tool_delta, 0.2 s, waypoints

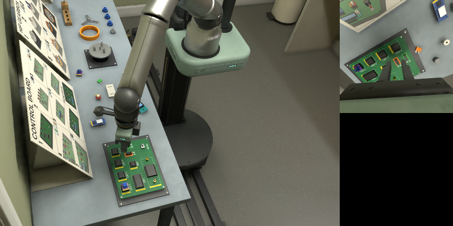R -35 1019 715, -1 100 -1, 9 1 100, 26. Base. Camera 1087, 9 76 65, 99 -11 0

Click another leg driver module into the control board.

R511561499499499528500 B500500500
